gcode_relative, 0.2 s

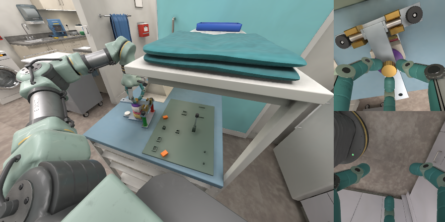R 233 -440 57, 0 0 -100, -3 -100 0, 70, tips 0 -43 147, 38 22 147, -37 21 147. L 416 473 139, 0 0 -100, -85 -53 0, 25, tips 0 20 146, 18 -11 146, -18 -10 145. Base. Head 34 40. Camera 93 48 482, 63 43 -65, 56 -83 0

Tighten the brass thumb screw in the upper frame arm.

T1 G91 G1 X0.0 Y0.0 Z0.0 A0.0 B0.0 C0.0 S70.4
T2 G91 G1 X-0.3 Y0.3 Z6.9 A0.0 B0.1 C13.3 S25.2
